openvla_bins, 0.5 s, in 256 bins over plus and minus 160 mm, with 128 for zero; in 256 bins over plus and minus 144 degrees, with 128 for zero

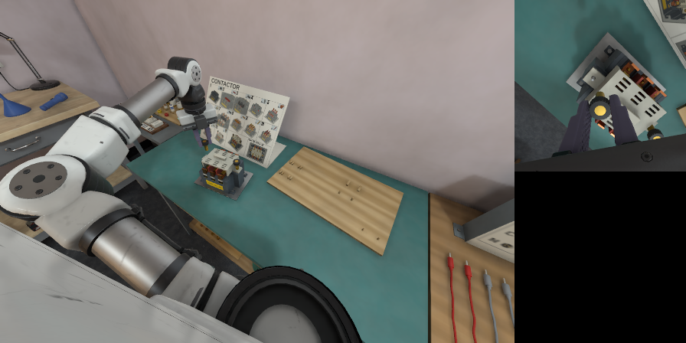R -187 -106 610, 0 68 73, 87 -36 33, 23. Base. Head 20 47. Camera 552, 0 -68 -73

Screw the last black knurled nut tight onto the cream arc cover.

119 139 147 128 125 125 29 128 128 128 128 128
